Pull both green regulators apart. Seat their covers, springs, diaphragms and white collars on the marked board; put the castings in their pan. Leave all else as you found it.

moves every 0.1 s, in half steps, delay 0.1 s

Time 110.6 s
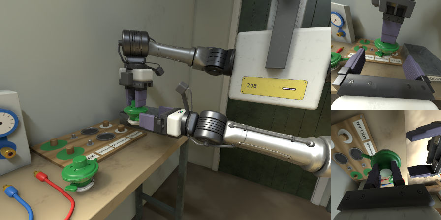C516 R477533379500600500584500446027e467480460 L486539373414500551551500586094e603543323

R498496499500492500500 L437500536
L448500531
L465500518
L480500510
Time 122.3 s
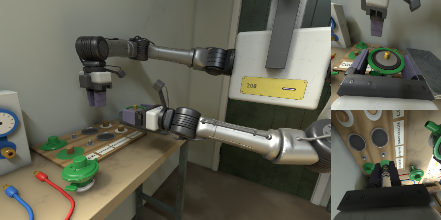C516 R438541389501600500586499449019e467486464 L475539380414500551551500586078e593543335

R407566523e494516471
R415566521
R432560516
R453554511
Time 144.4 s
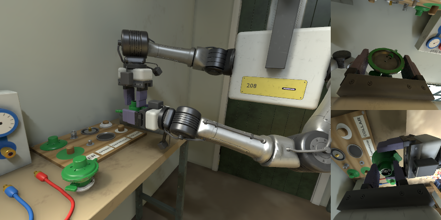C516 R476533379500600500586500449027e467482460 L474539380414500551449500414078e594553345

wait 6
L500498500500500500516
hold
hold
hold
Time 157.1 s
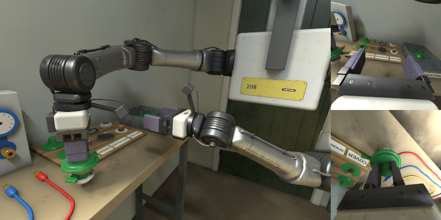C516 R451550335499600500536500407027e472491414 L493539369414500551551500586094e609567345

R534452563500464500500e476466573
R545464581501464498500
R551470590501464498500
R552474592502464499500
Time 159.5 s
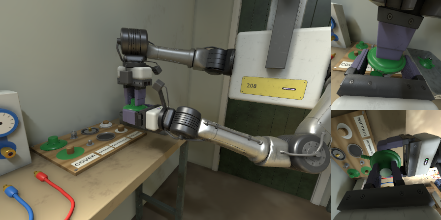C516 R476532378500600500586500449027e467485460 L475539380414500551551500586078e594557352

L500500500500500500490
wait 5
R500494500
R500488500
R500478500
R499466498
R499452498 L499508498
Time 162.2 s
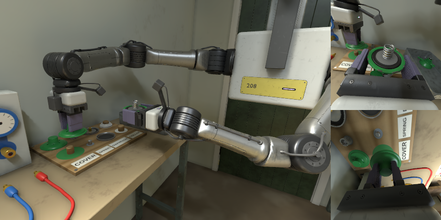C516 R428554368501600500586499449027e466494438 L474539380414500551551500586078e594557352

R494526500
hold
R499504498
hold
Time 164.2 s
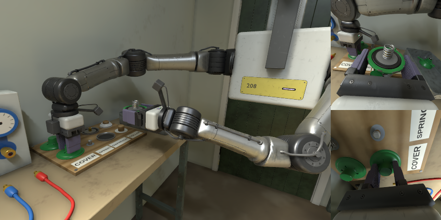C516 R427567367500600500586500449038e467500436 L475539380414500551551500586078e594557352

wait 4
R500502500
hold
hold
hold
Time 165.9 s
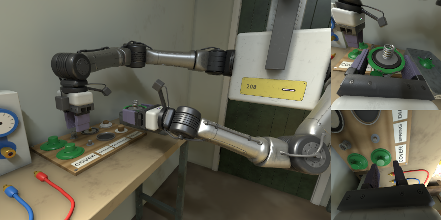C516 R438547370499600499586500449035e466490448 L474539380414500551551500586078e594557351

R579424518
R579428518
R579432518
R581444517
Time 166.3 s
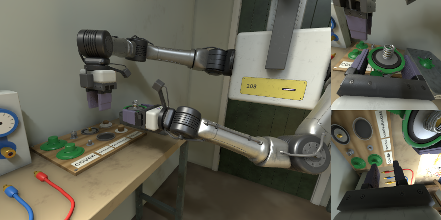C516 R454532374499600499586500449035e466485456 L474539380414500551551500586078e594557351

R582460519
R578482518
R571502516
R553522511
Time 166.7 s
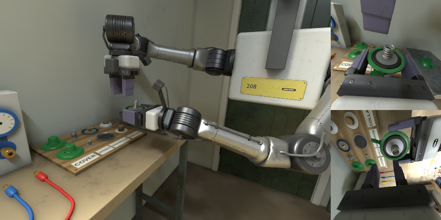C516 R470525378499600499586500449035e467484460 L474539380414500551551500586078e594557351

R533534506
R513540503e499508502
R502536501e499504498
R500526500
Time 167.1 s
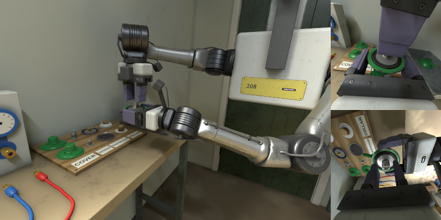C516 R477531379500600499586500449035e467485460 L475539380414500551551500586078e594557352

R500518500
hold
hold
hold
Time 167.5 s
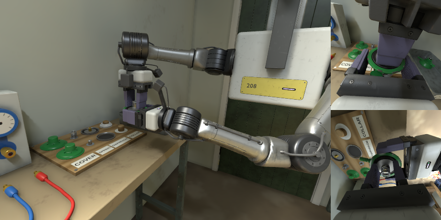C516 R477535379500600500586500449035e467486460 L474539380414500551551500586078e594557352

R498500501500500500478
hold
R500500500
hold
hold
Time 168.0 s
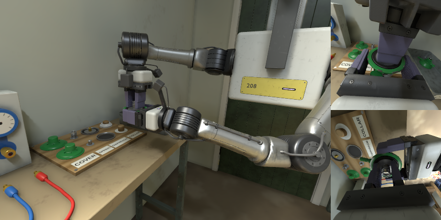C516 R476535379500600500586500449020e467486460 L474539380414500551551500586078e594557352

hold
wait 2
R500492500
R498482501
R496466499
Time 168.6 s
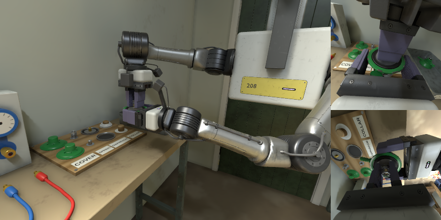C516 R477533379500600500586500449020e467486460 L475539380414500551551500586078e594557352

R488454501
R468452503
R443464505
R419488508
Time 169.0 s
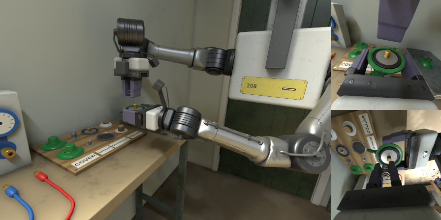C516 R470525379500600500586500449020e467484461 L475539380414500551551500586078e594557352

R405510509
R409540508e499512502
R421566507e498516499
R431586504e498518492
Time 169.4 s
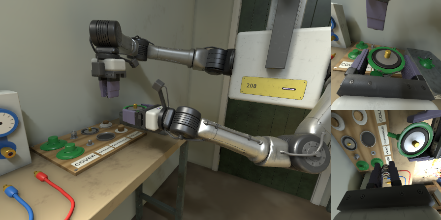C516 R452531381500600500586499449020e467486462 L474539380414500551551500586078e594557352

R435596505
R439596506
R445592505
R457584503
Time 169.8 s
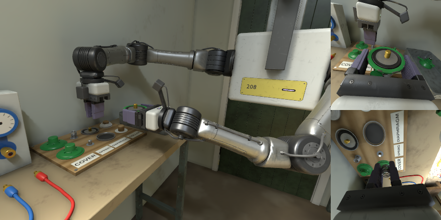C516 R440550382500600500586500449020e466492459 L474539380414500551551500586078e594557351

R471570502
R485548500
R496528499
R500512500
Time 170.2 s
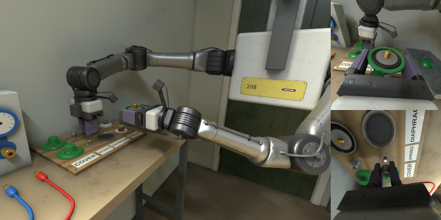C516 R436561383500600500586500449020e466496456 L475539380414500551551500586078e594557351

hold
hold
hold
R500504500
R500510500
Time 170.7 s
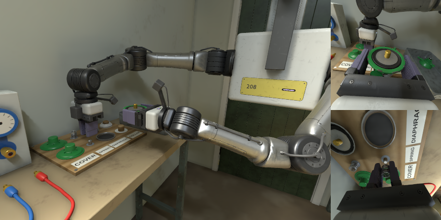C516 R436562383500600500586500449020e466496456 L474539380414500551551500586078e594557351

R500520500
R500526500
R501530502
R500528500
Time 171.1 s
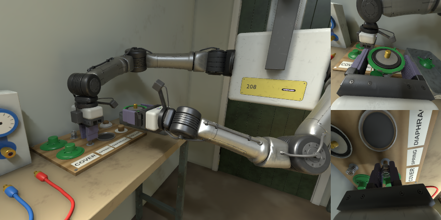C516 R436566383500600500586500449020e466498456 L475539380414500551551500586078e594557351

R500522500
R499514498500500500511
hold
hold
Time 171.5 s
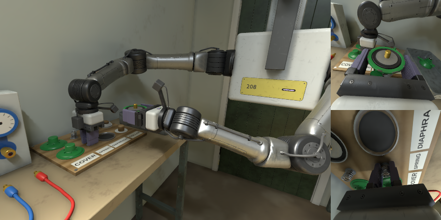C516 R436570383500600500586500449023e466499455 L474539380414500551551500586078e594557351

R500500500
hold
hold
R498492501e500490500
R500480500
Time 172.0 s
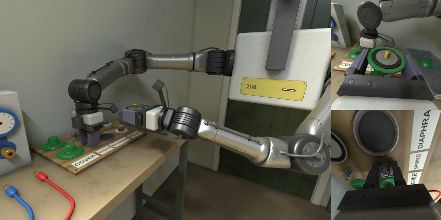C516 R436570383500600500586500449031e466498455 L475539380414500551551500586078e594557351

R502456499
R508438500500500500497
R518418499
R528408497
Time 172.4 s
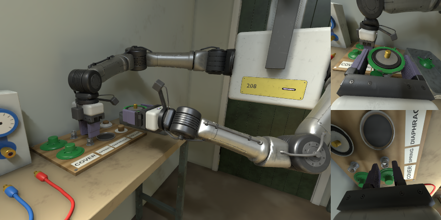C516 R438558383500600499586500449028e466494458 L474539380414500551551500586078e594557352

R536402496
R542400495e503464512
R546400496
R548406495
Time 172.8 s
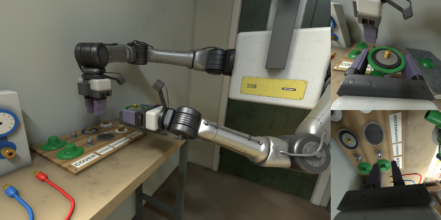C516 R446537382500600499586500449028e467488461 L475539380414500551551500586078e594557352

R557426495
R566446492
R576470492
R584488490
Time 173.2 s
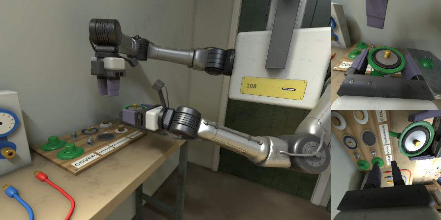C516 R459525380499600499586500449028e467485462 L474539380414500551551500586078e594557352

R583502492
R575512492e500492492
R555524495
R534534497
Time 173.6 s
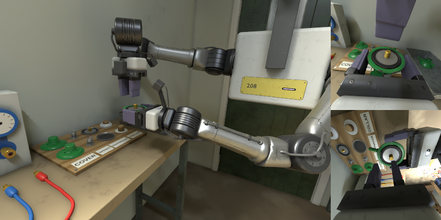C516 R475527379499600500586500449028e467484460 L475539380414500551551500586078e594557352

R514540498
R504538499
R500528500
R498516501
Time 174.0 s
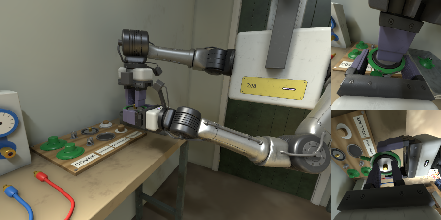C516 R477535379500600500586500449028e467486460 L474539380414500551551500586078e594557352

R498506501
hold
R500500500
R500500500500500500472
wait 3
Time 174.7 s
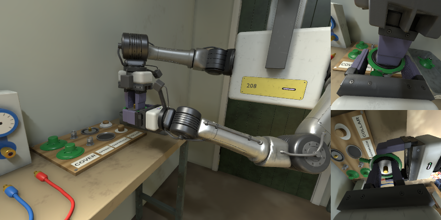C516 R476535379500600500586500449028e467486460 L475539380414500551551500586078e594557352

hold
hold
hold
hold
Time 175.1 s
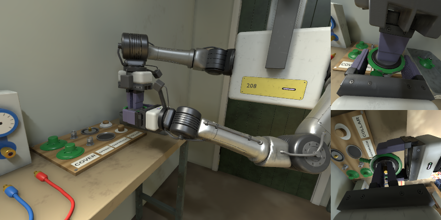C516 R476535379500600500586500449010e467486460 L475539380414500551551500586078e594557352

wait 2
R500496500
R500490500
R500480500
R499468498
R499454498
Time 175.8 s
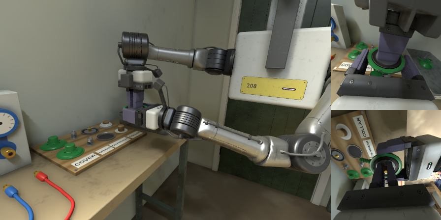C516 R476534379500600500586500449010e467486460 L475538380414499551551500586078e594557352

R494442502
R478452512
R461462523
R438478538 L498498501499500502500
